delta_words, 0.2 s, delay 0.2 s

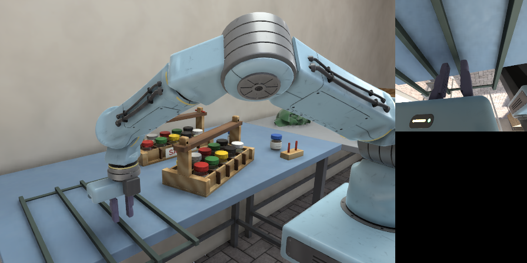R -160 345 577, 0 100 0, 78 0 63, 22. Base. Camera 383, 0 26 97, 100 0 0

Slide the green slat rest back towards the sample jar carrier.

R right 1 down 20 near 2 tipaway 0
